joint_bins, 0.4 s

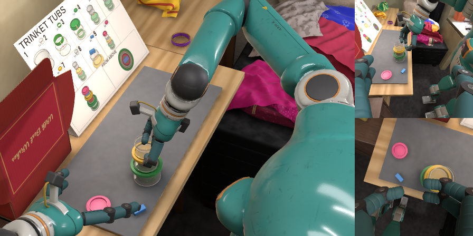R joints 89 72 -63 141 -105 85 -15, 393 -159 167, 38 7 -92, 25 -97 3, 27, tips 0 -23 129, 12 21 130, -12 21 130. L joints 56 45 -5 111 -64 87 -120, 394 77 305, -18 -89 -43, -98 16 7, 126, tips 0 75 145, 12 -74 147, -12 -74 147. Torso joints 462. Base. Camera 80 581 1048, 22 -68 -70, -95 -32 1

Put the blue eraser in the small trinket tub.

125 135 127 126 139 102 69 50 128 129 128 128 127 128 128 127 128 129 128 128 128 128 128 129 255 128 128 128 128 128 128 128 128 128 127 128 128 128
